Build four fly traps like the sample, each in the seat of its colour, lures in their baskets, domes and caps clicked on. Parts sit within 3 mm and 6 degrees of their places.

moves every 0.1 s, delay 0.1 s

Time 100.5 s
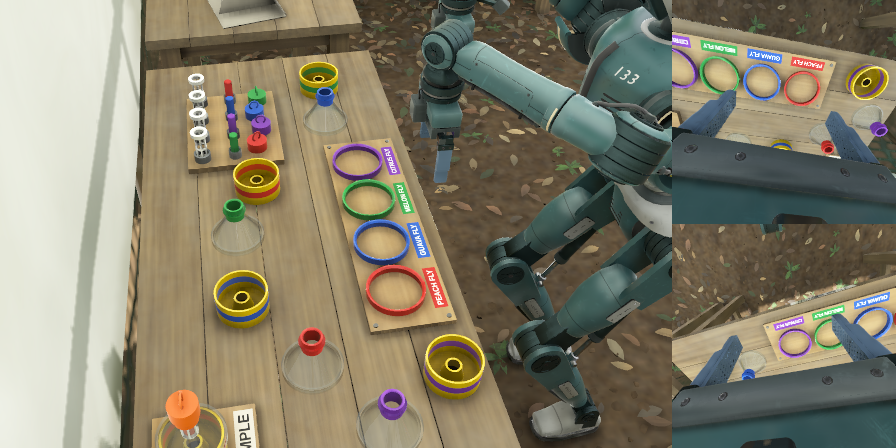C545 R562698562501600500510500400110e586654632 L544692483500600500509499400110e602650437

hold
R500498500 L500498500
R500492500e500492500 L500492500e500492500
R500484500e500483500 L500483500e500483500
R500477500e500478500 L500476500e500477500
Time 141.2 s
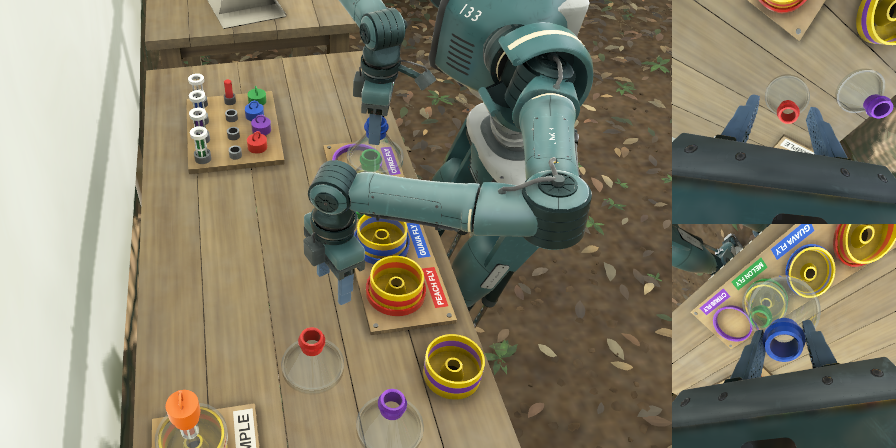C545 R523705509500600501481501402045e498643578 L501721435500600500549500413058e573658415

R510535463
R507542471
R504544482
R501540492
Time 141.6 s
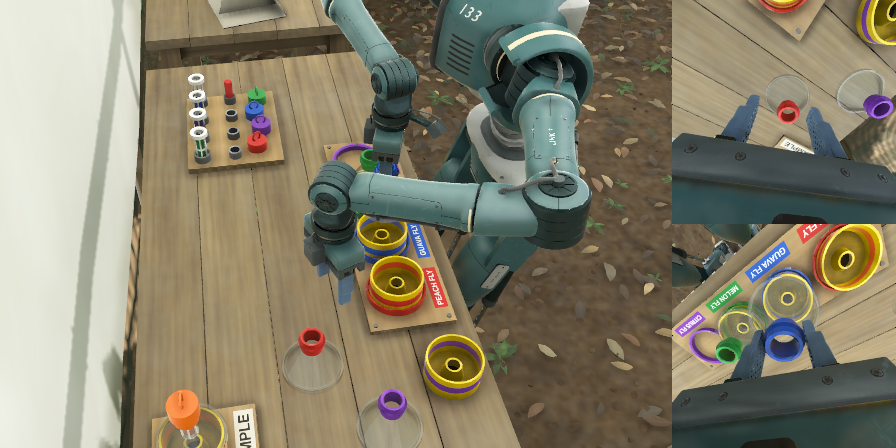C545 R527719497500600501481501402045e502649567 L501721435500600500549500413058e573658415

R500525498
hold
hold
hold
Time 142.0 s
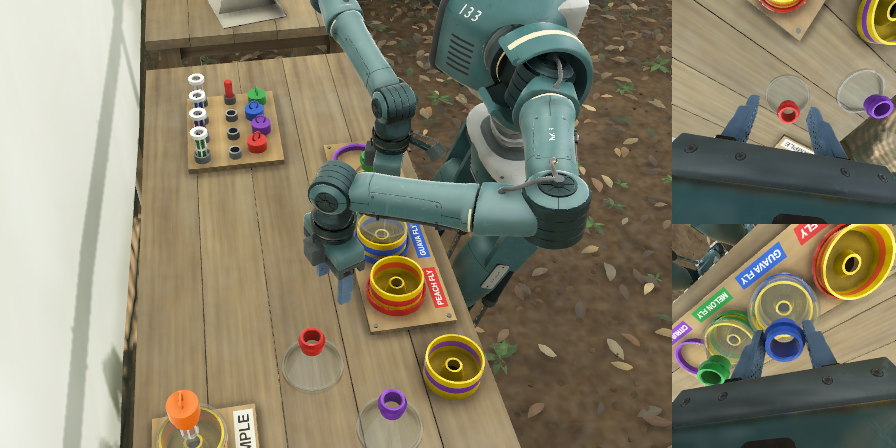C545 R527728495500600500481500402045e502655564 L501721435500600500549500413058e573658415

R498506501500500500490
R496513501
R497515501
R499514501
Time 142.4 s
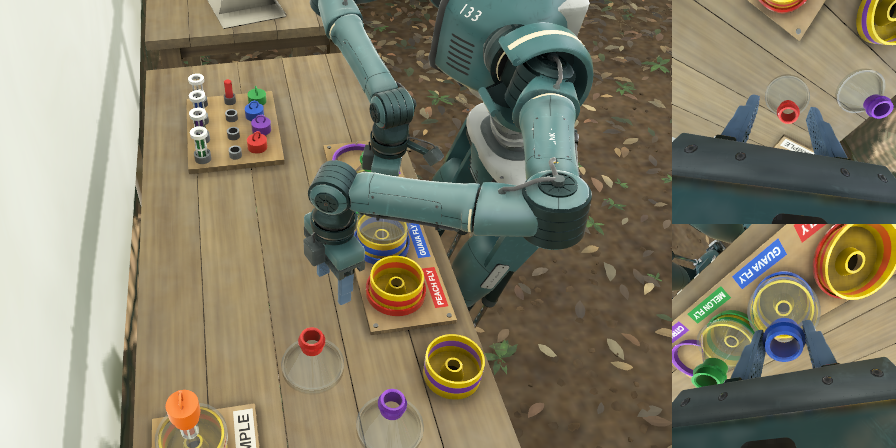C545 R526731496500600500481500402045e502657564 L501721435500600500549500413058e573658415

R500514500
R500514500
R500516500
R499519500 L499501499
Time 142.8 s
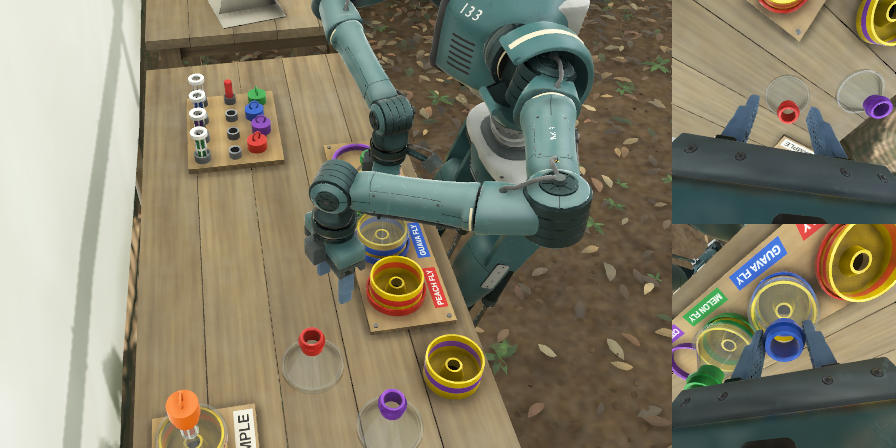C545 R526734496500600500481500402045e503659563 L501720436500600499549500413058e573658415

R499519500500500500500
R499517501
R499507501
R499499501
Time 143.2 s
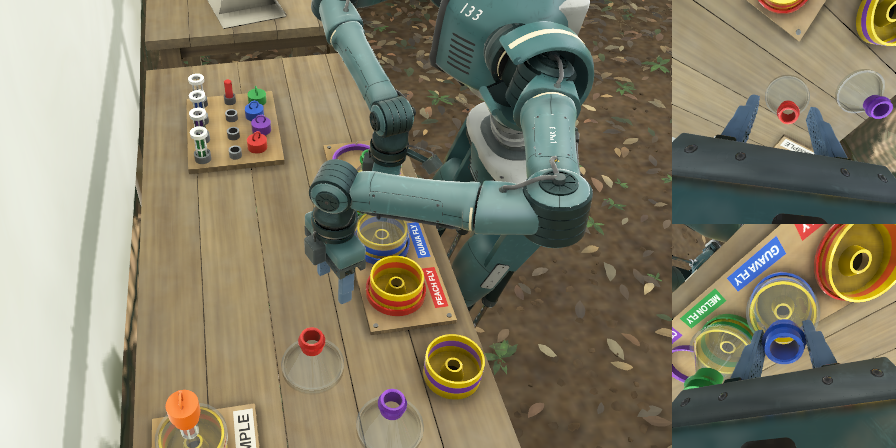C545 R526735496500600499480499402045e502659563 L501721436500600499549500413058e573658415

R499497501
R500497500
hold
hold
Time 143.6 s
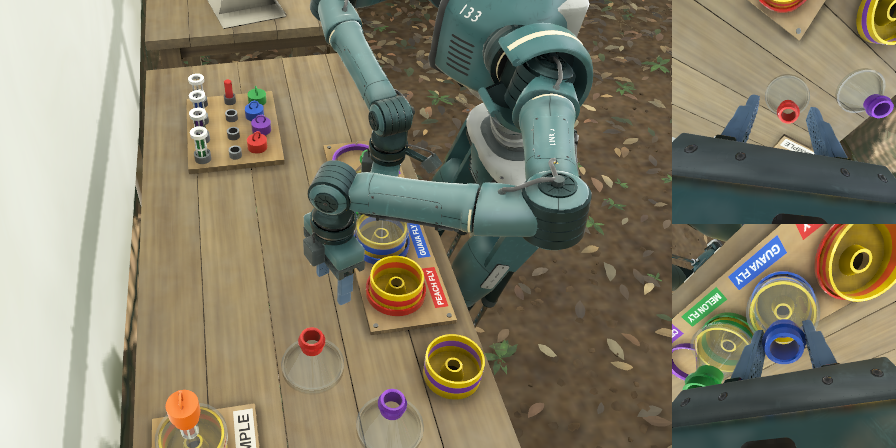C545 R526734496500600500481500402045e502659564 L501721435500600500549500413058e573658415

hold
R500500500500500500514
hold
hold
hold
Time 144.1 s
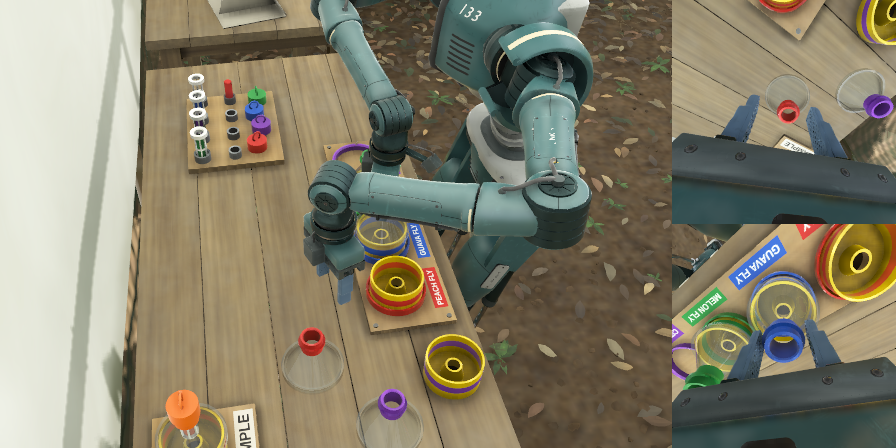C545 R526734496500600500481500402054e502659563 L501721435500600500549500413058e573658415

R500498500 L499501499
R500487500 L496502495
R498475502 L493505490
R486470510 L490512486
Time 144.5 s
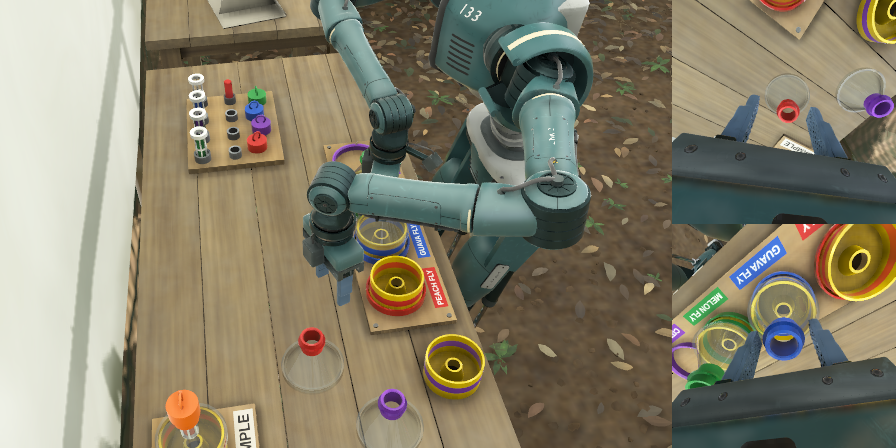C545 R526730496500600500481500402059e502656564 L500721434500600500549500413058e572658416

R472472518 L487518484
R461480525 L486522483
R456490528 L488523484e488502503
R454497530 L490522486e487501503
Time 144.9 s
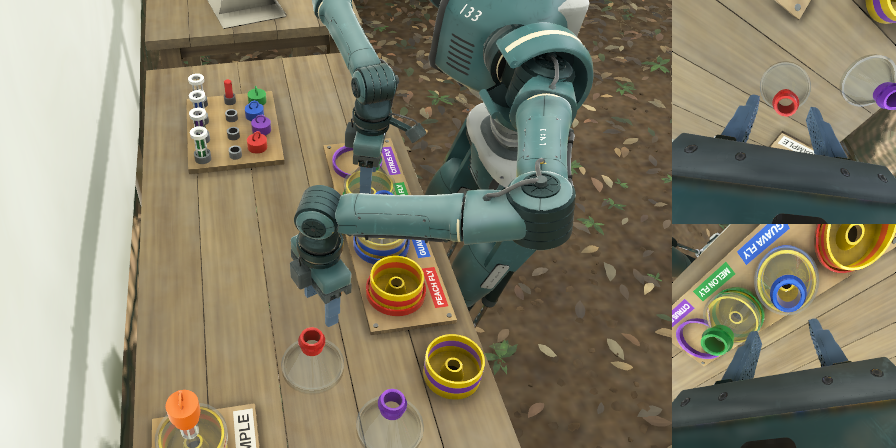C545 R514720504500600500481500402059e496651577 L495729427500600500549500413058e567660417

R454500530 L492518489
R455502530 L496511494
R455503530
R455504530
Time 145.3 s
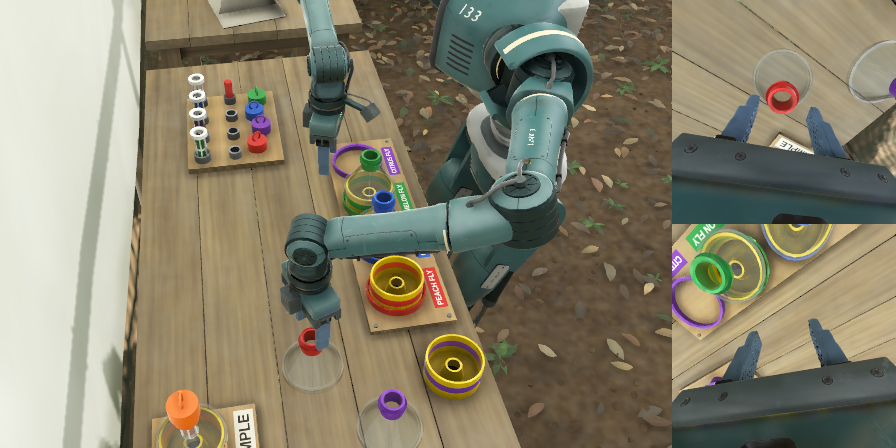C545 R497720515500600500481500402059e493652589 L492735424500600500549500413058e564660417

R454505530 L500500500
R455506529
R455506529
R455507529
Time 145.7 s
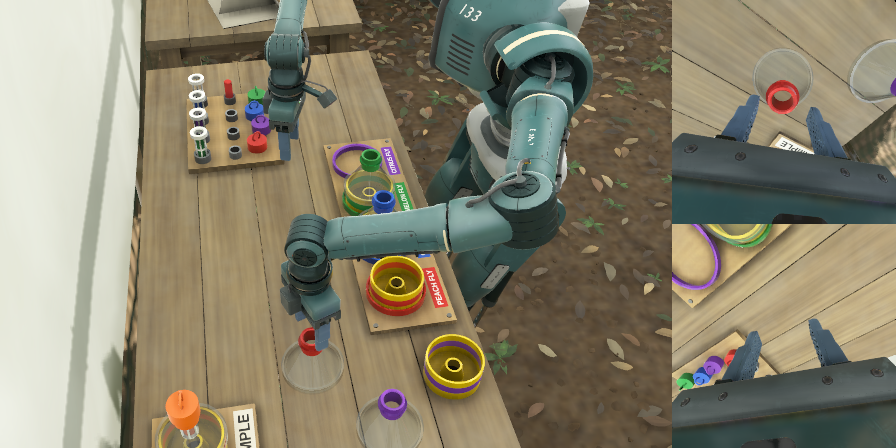C545 R476723530500600500481500402059e491655603 L492735424500600500549500413058e564660417

R455508529e499504513
R455509530
R455508530
R456509529
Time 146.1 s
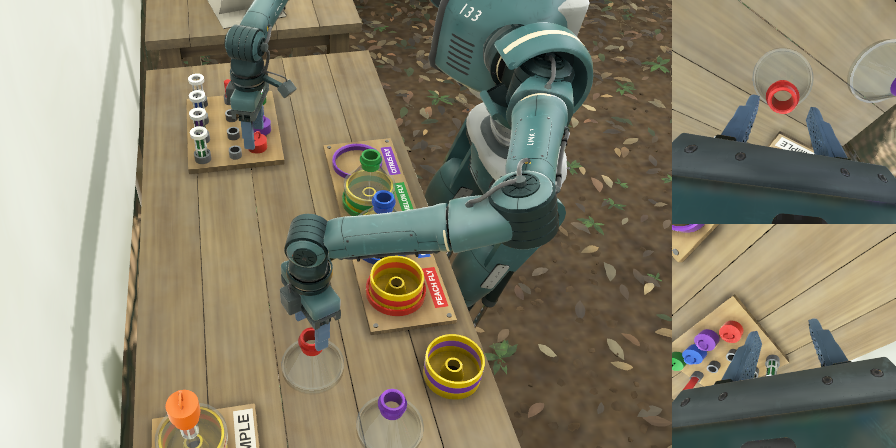C545 R459726541500600500481500402059e490656607 L492735424500600500549500413058e564660417

R456510529
R456511529
R457512528
R462513525
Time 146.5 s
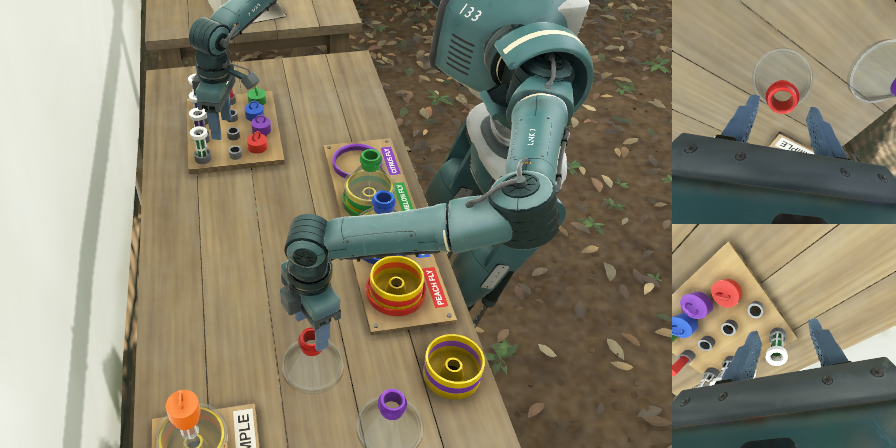C545 R440730554500600499481499402059e490661608 L492735424500600500549500413058e564660417

R469513520
R482508511501500501500
hold
hold
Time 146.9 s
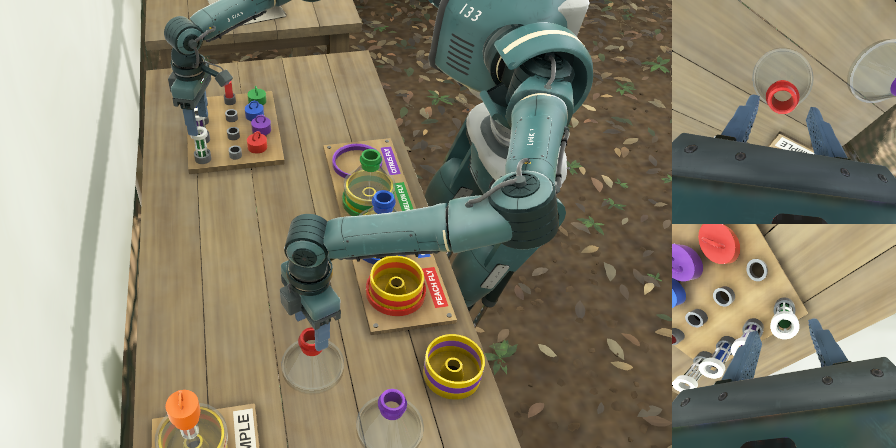C545 R427735563500600500481500402059e490667601 L492735424500600500549500413058e564660417

R500500499
R500502499500500500493 L500502500
R500507499 L500511501
R500512499 L500521501
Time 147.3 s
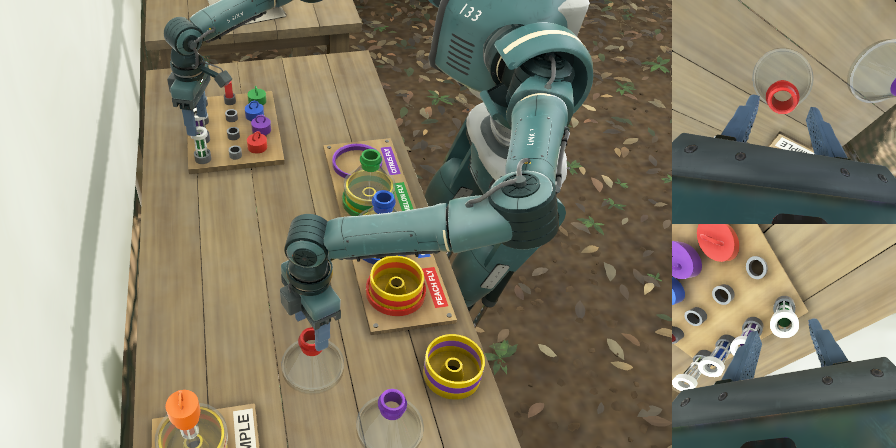C545 R427735563500600500481500402055e491667600 L492736424500600500549500413058e564660417

R500515500 L500526501
R500514500 L500524501
R499508500 L500515501
hold
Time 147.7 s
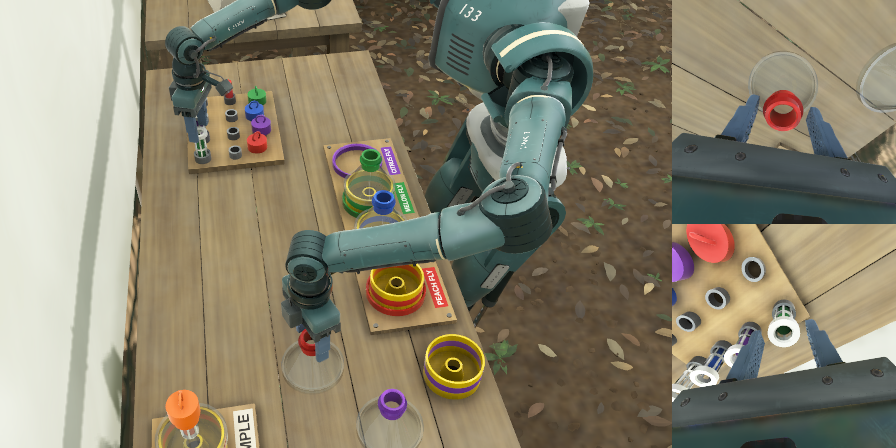C545 R427741563500600500481500402052e491670599 L492745424500600500549500413058e562663418

R500500500
hold
R500500500500500500484 L500500500500500500481
hold
hold
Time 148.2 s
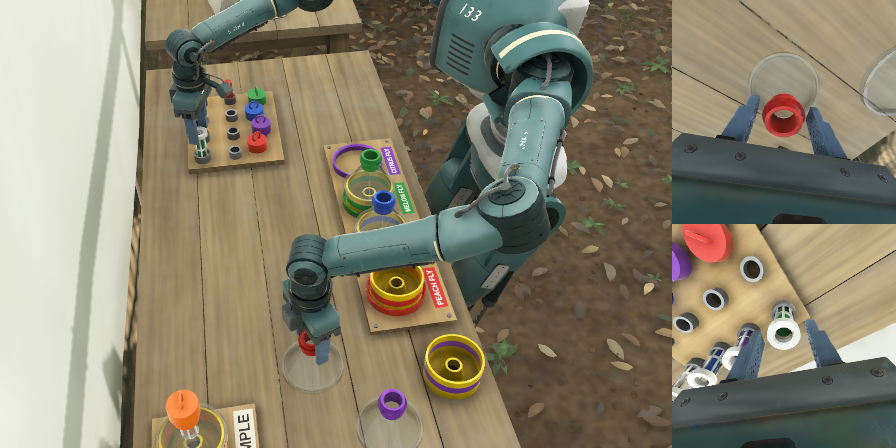C545 R427741563500600500481500402050e491671598 L492747424500600500549500413054e561663418

hold
R500498500500500500497 L500498500
R500487500 L500491500
R503475499 L501483501500500500497
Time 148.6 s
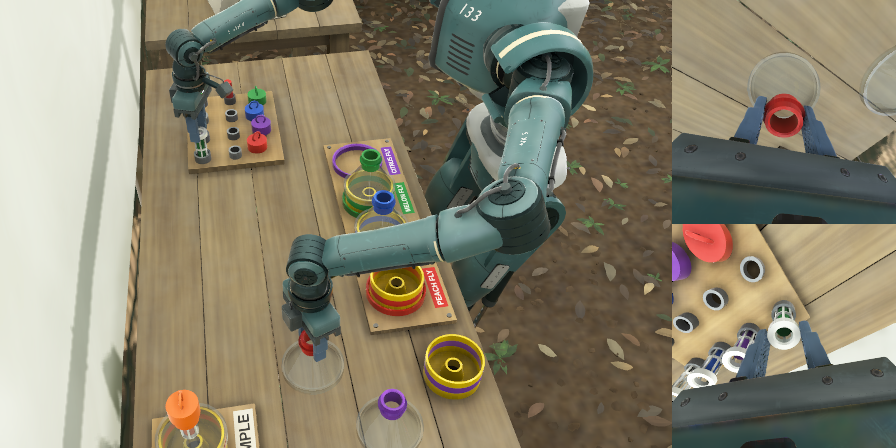C545 R427741562500600500481500402037e491670598 L492746424500600500549500413042e561663418

R516471494 L505477505
R530472489 L508473510
R540475487 L513474514
R544478485 L517478518
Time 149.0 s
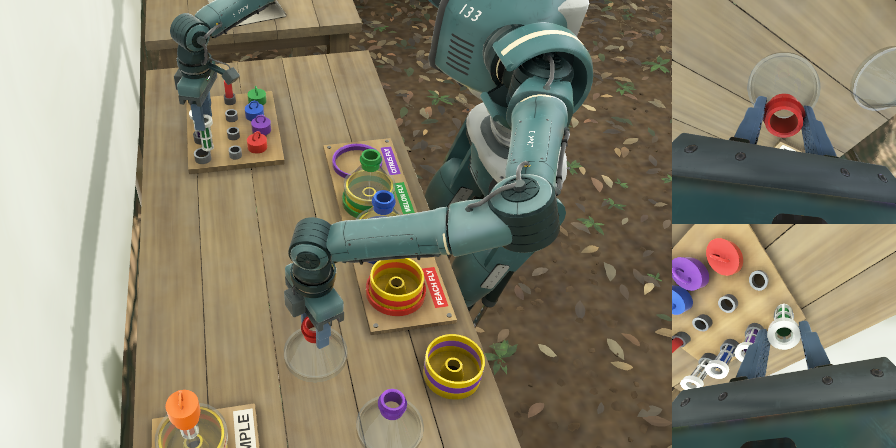C545 R435729559500600500481500402037e490660610 L494736427500600500548500413042e567660417

R545480484 L520482520
R546481483e503481513 L521485521
R546482483 L521488522
R547483483 L522490523
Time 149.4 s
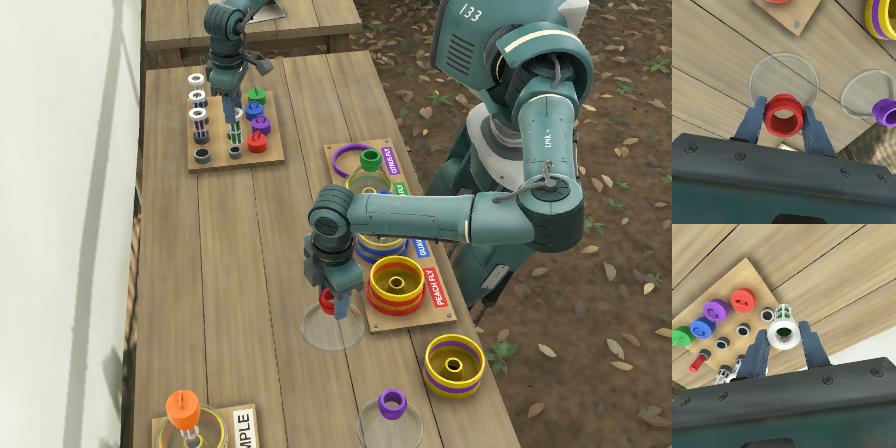C545 R452721553499600500481500402037e491654616 L502729434500600499548500413042e573660415

R547483483 L523492524
R547484483 L523494524
R547485483 L523495524
R547485483 L523496524
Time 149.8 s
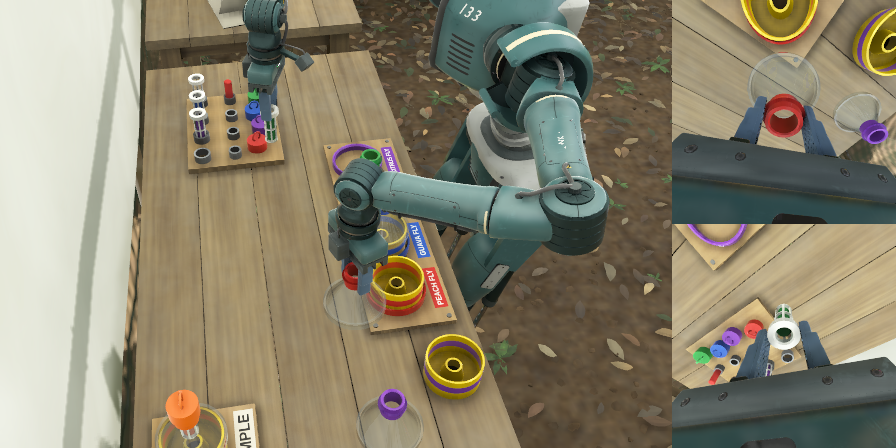C545 R472714546500600501481500402037e492649617 L512726444500600499549499413042e580660414

R547486483e502486489 L523497525
R547487483e502485486 L524499524
R547488482 L523500524
R548488482499500500500 L523502524
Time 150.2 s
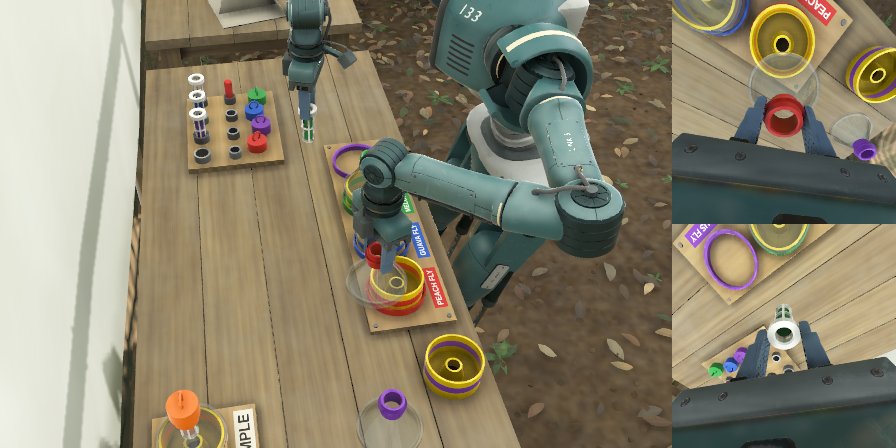C545 R492708538500600501481501402037e493643612 L522724454500600499549499413042e585661414

R548491483 L521505522
R547494483 L517507518
R542500484 L510505510
R534507487
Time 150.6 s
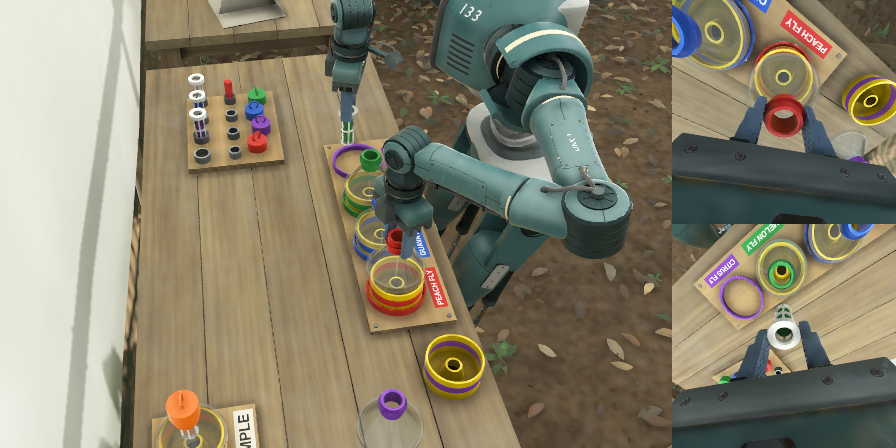C545 R512704531499600500481500402037e494639602 L531726463500600499548499413042e587662414

R520507493 L500500500
R507503498
hold
R500500500
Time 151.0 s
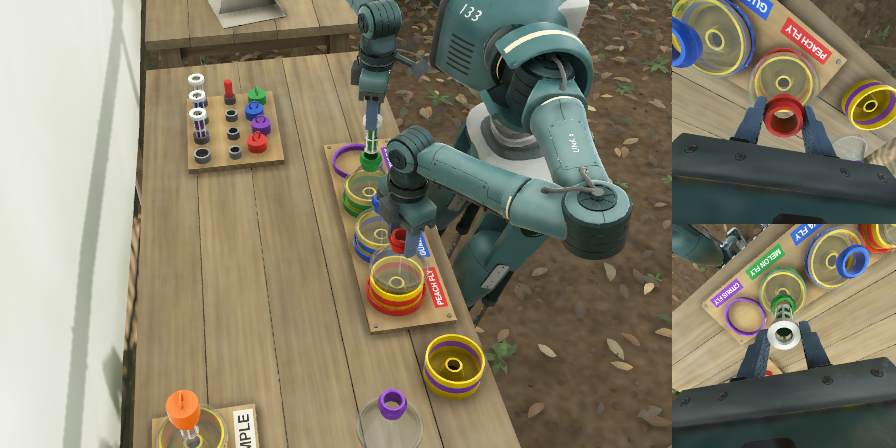C545 R521706527499600500481500402037e494638596 L532727464500600500549500413042e587662414

R500501500 L500500500501500500490
R500505500e501499499 L499505499501500500490
R500509501 L498511499500500500490
R500514500 L499515499
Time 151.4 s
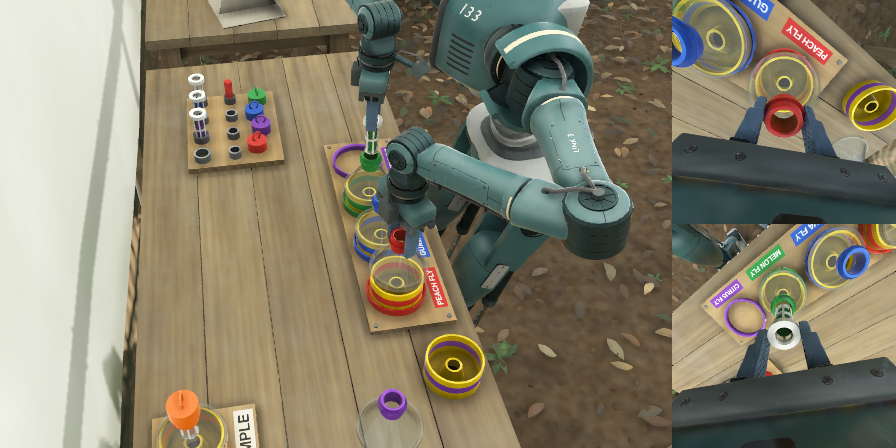C545 R521707527500600500481500402037e494638595 L532727464500600500549500413042e587662414

R499518500 L500515500
R499526500 L500514500
R500532500 L500513500
R500534500 L500515499
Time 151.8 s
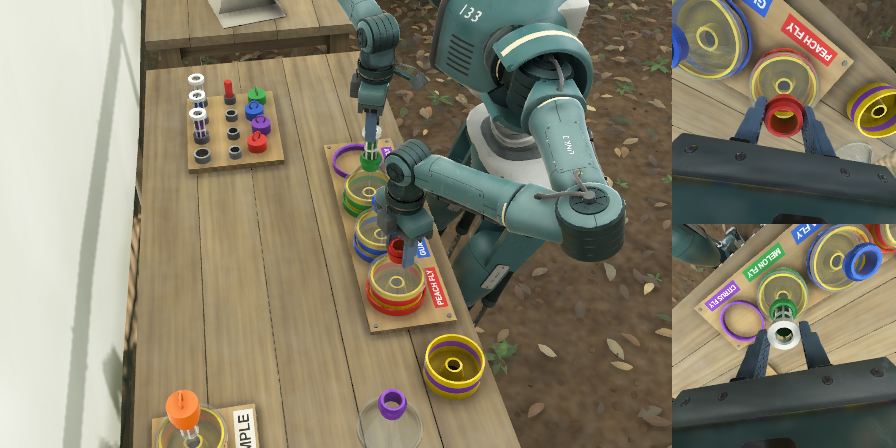C545 R521714527500600500481500402037e494642594 L531733464500600500549500413041e586663414

R499530499 L500518499
R499518499 L501518499
R499507499
L501507499
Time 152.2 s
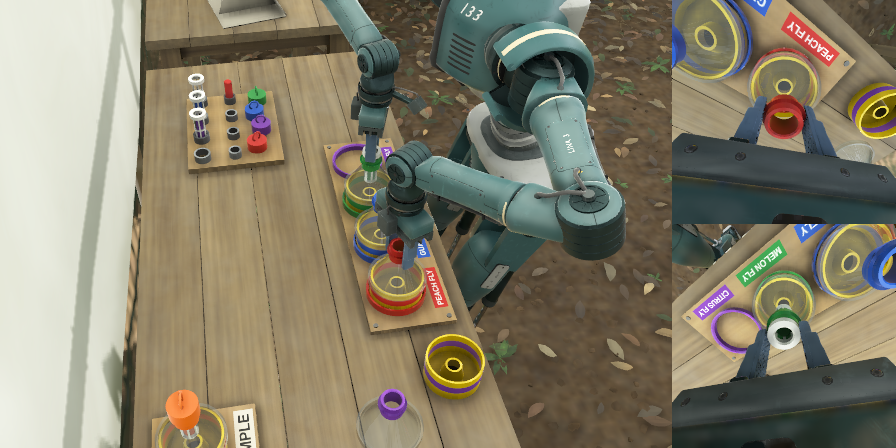C545 R522726528500600500481500402037e492648592 L531734464499600500549500413042e586663414

L500498499
L500496499
hold
R499500500
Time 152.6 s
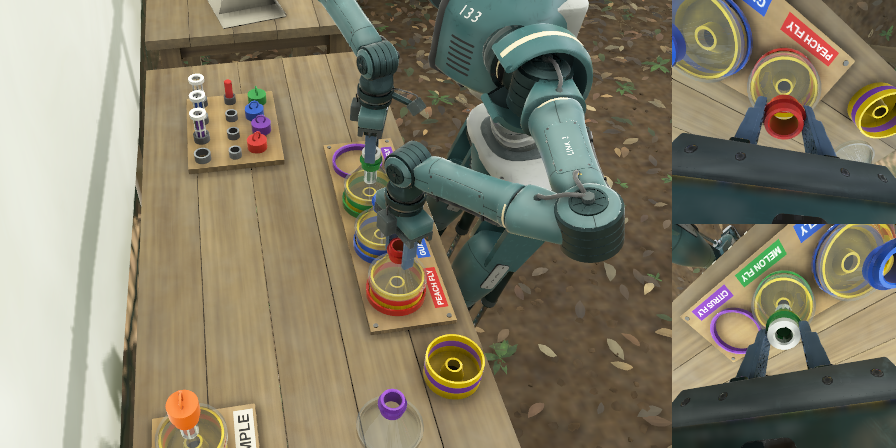C545 R522726527500600500481500402037e492649592 L531734463500600500548500413041e586663414

hold
R500500500500500500516 L500499500500500500540
R500500500 L500499500500500500540
R500499500 L500499500500500500540
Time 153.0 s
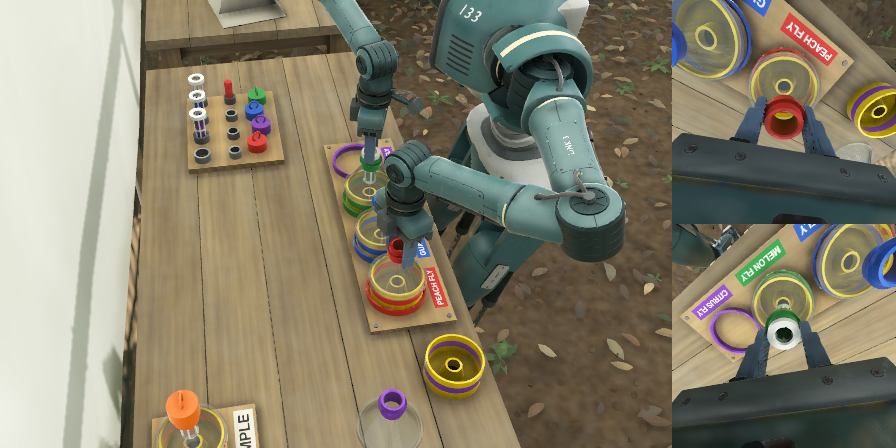C545 R521726527500600500481500402042e492649592 L531733463500600500549500413045e586663414

L500499500500500500540
R500497500 L500498500500500500540
R499490503 L501492500500500500538
R497482509 L501486498
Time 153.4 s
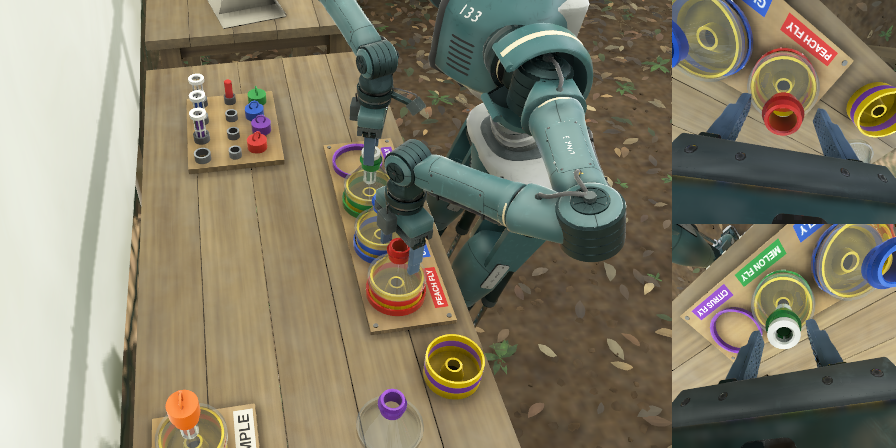C545 R521725528500600500481500402053e492648593 L531732463500600500549500413085e587663414

R491479522 L504479493
R485479534 L507475487
R482484542e502489549 L510478481
R482490544e505491551 L513484475
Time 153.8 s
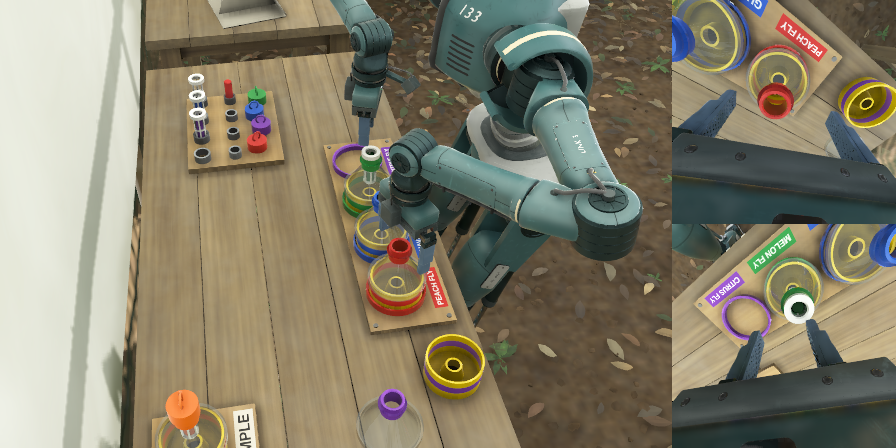C545 R518718536500600500481500402053e492644604 L533724460500600500549500413110e592662415

R481494545 L515492471
R481496546 L516497470e535512510
R481498546 L516502470e531514511
R481500546501500500500 L515506470
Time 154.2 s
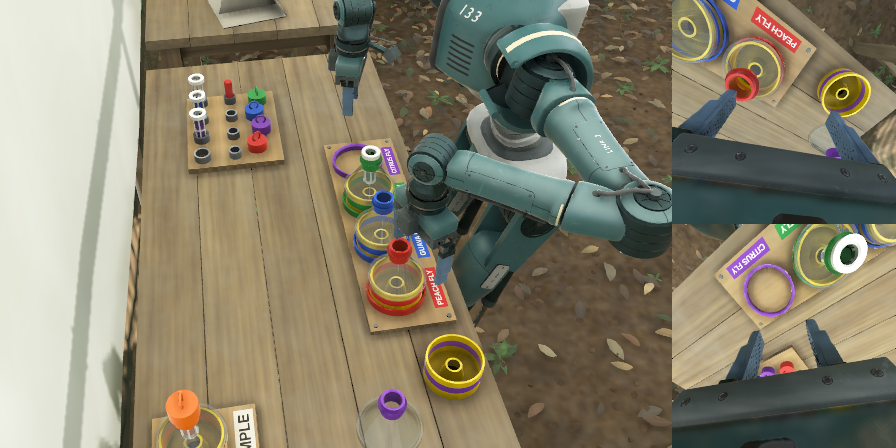C545 R511714555500600499481499402053e496642627 L539720449500600500549500413110e607665417

R481501546 L515510470
R481502546 L515512471
R481502546 L514514472
R481503546 L514516473
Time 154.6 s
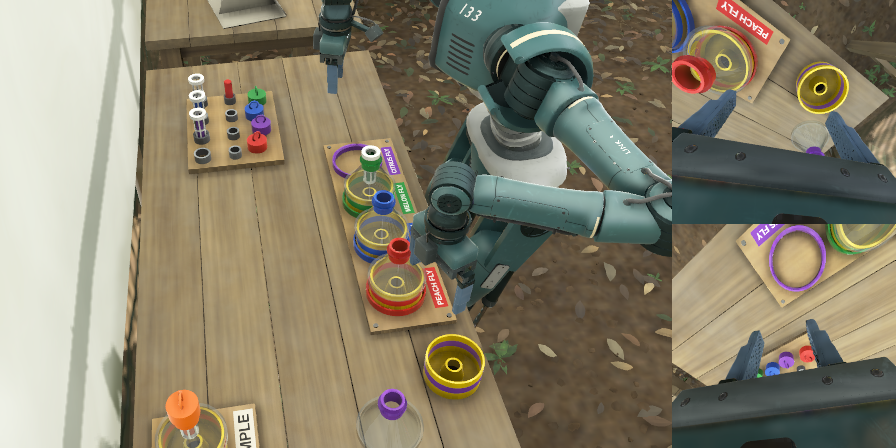C545 R503715575500600499481499402053e505645648 L545724436500600500548500413110e618669422

R481504546 L513518475e514503508
R481505546 L513521476e511503507
R481506546501500500500 L511524479e507503505
R482507545 L509526482e505501503
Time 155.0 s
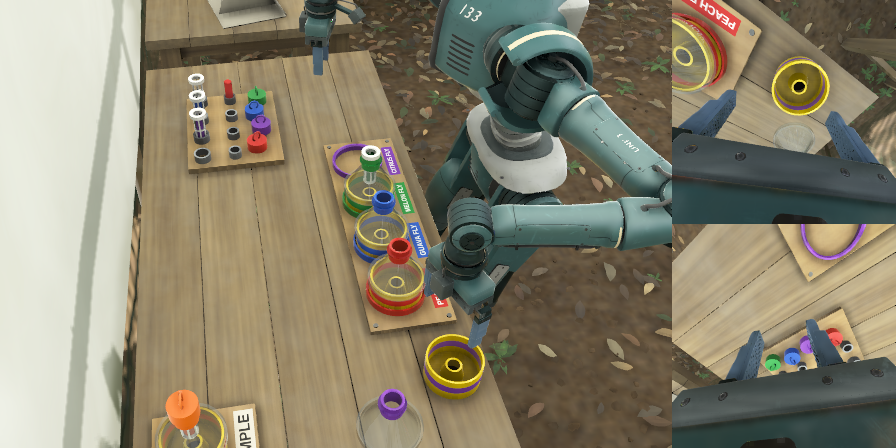C545 R495716594500600499481499402053e519651665 L550731425500600500549500413110e625670425

R484510541 L507527487e501501501
R487511534 L504524492
R492508520 L502515497
L500506499
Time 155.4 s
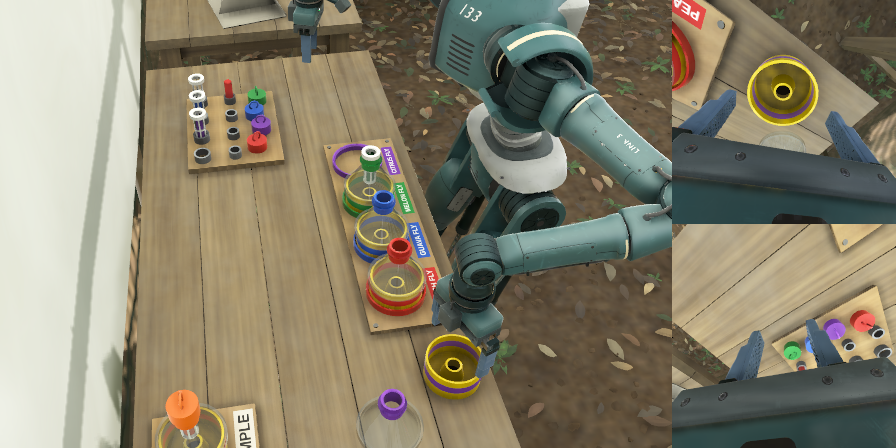C545 R489720611500600499481499402053e530655673 L553742419500600500549500413110e626670426

hold
L500500500
hold
hold
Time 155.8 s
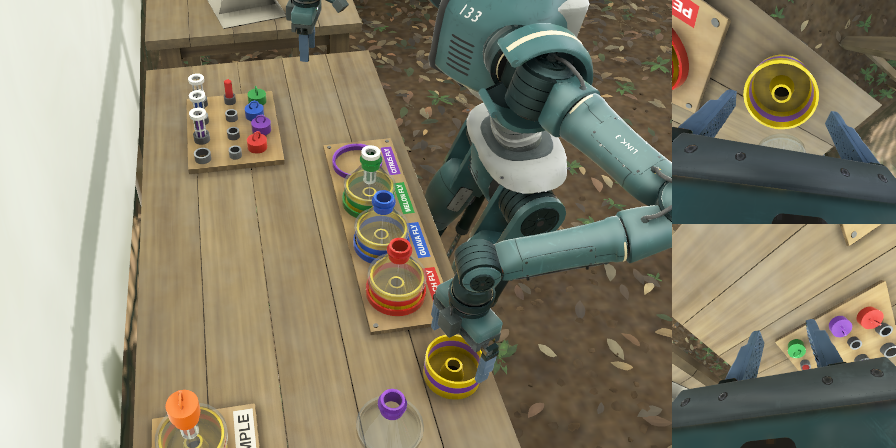C545 R488721613500600500481500402053e531656673 L553744419500600500549500413110e625670426

L499509501
R500500500 L498518502
L498520502
L499518501
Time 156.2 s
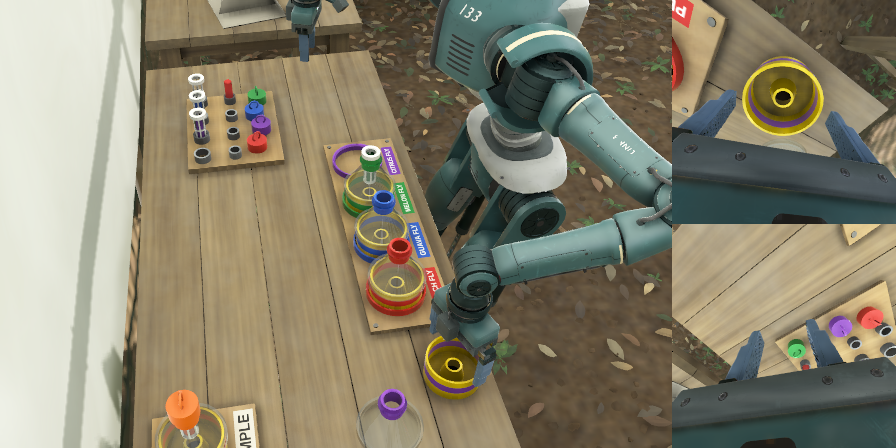C545 R488721613500600500481500402053e531656673 L553748420500600500549500413110e624669425

L500516500e490492494
L500515500e490491494
L500510500e494493496
hold
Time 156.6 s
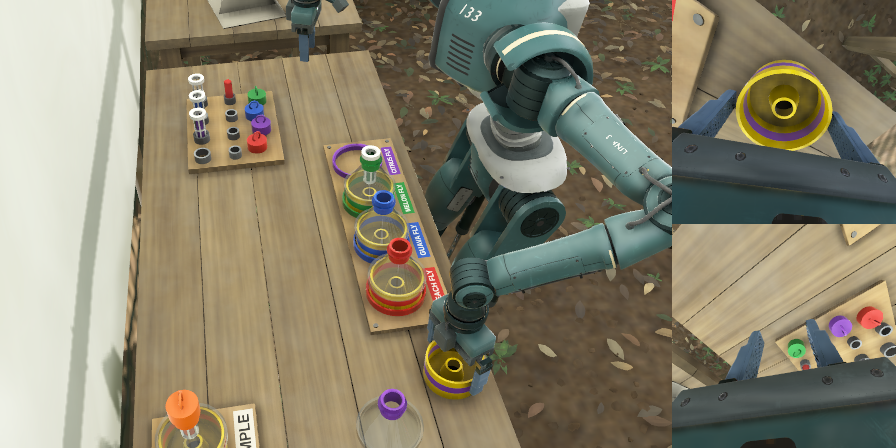C545 R488721613500600500481500402053e531656673 L552755420500600500549500413110e620666422

hold
hold
L500499500499500500486
hold
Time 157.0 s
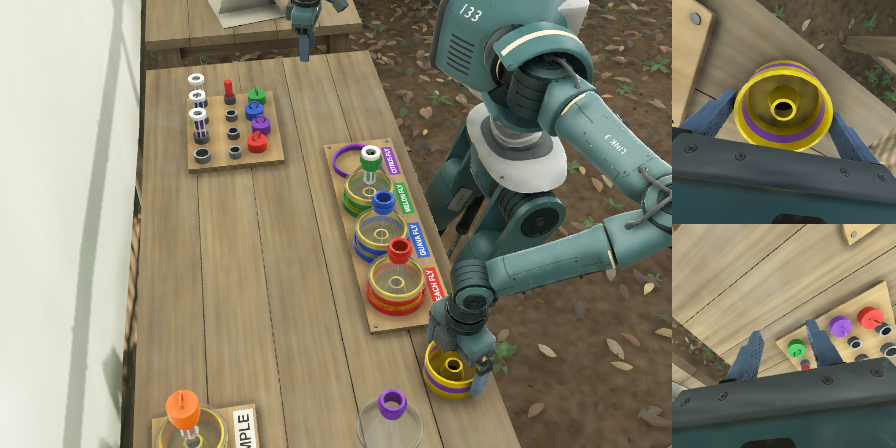C545 R488721613500600500481500402053e531656673 L552755420500600500549500413109e619666422

hold
hold
L499493501
L499480501500500500497
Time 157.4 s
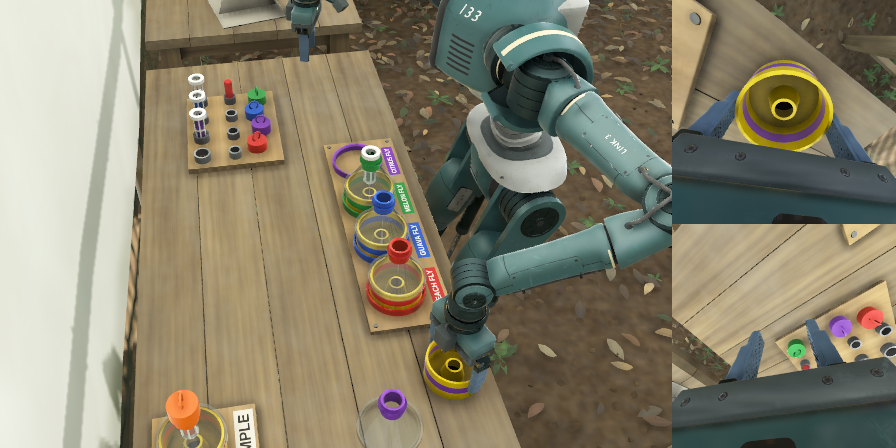C545 R488721613500600500481500402053e531656673 L553755420500600500549500413098e619666422

L497465505
L494454510e511501506
L489450517501499500500e505505503
L485451523
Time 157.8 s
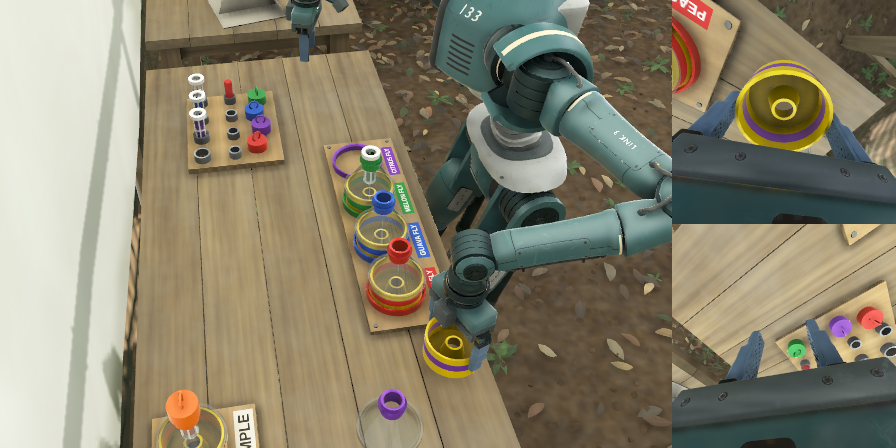C545 R488721613500600500481500402053e531656673 L551739423500600499549500413098e623666424

L482455529
L479460535
L478465539500499499500
L478469541
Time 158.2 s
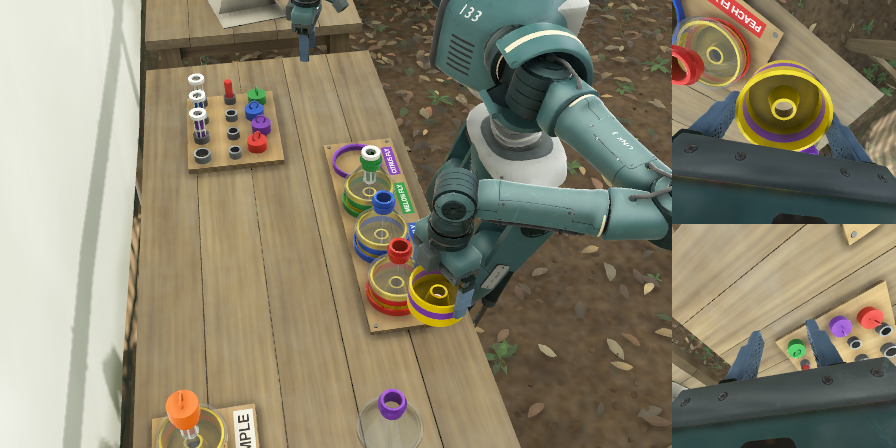C545 R488721613500600500481500402053e531656673 L543721436500600500550500413098e619666422

L477473544501499500500
L477477547
L478480548500499500500
L479483550500499500500
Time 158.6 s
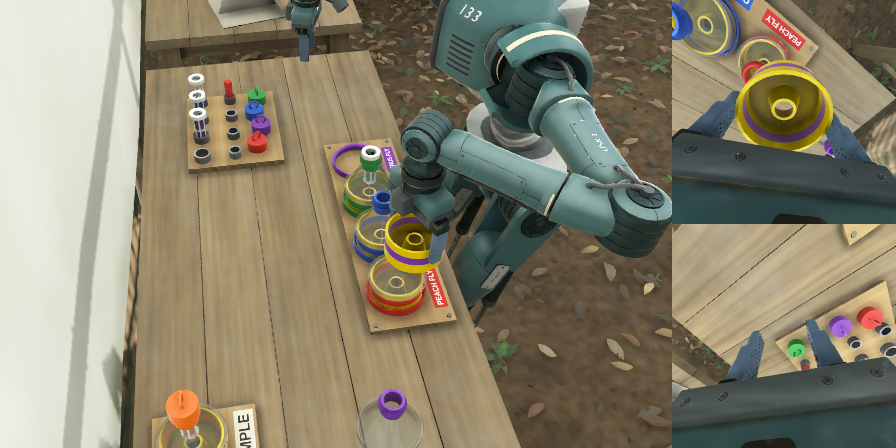C545 R488721613500600500481500402053e531656673 L534710455500600500551500414098e600663416

L480486551501499500500e440482499
L481488552501499500500
L482490552
L483493554501499500500
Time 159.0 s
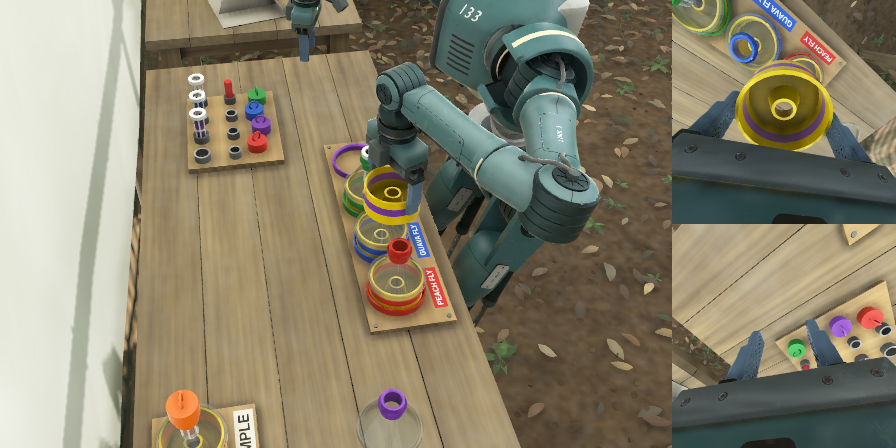C545 R488721613500600500481500402053e531656673 L526704476500600499552499414098e574655415

L484495555
L486498556501498500500e439484532
L487500556e443485537
L488502555500499501500e447488542
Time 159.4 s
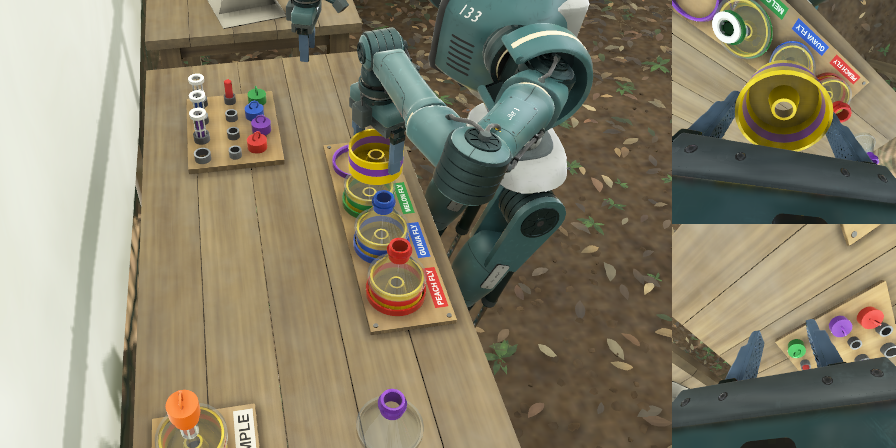C545 R488721613500600500481500402053e531656673 L521703500501600500554499416098e546648426

L490505555e451493547
L492508555e457496548
L493511555501499500500e462499550
L494514554e467502552
